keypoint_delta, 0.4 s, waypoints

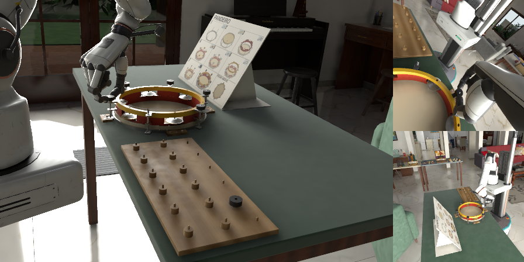R -233 371 1090, 1 100 -1, -56 0 -83, 8, tips 18 46 154, 26 85 156, 9 64 89, -14 61 79, -31 59 72. Base. Camera 426, 2 38 92, 100 -6 0

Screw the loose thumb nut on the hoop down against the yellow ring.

R500500500504499505498499497t501496500i500503500m500500500r499500500l501500501 B500500500
